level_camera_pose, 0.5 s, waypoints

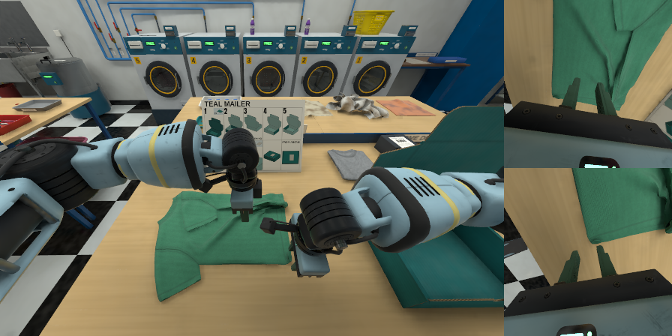R 105 439 160, -6 99 8, 0 -8 100, 33. L -19 405 266, 3 100 -1, 0 1 100, 30. Base. Head 0 42. Camera 514, 0 67 74, 100 0 0
R526610290494599508500492600033 L495601317503600499500501600030 B500500500 E500500

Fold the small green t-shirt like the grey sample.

R523614295497600503500497600033 L460606288499600496500504600033
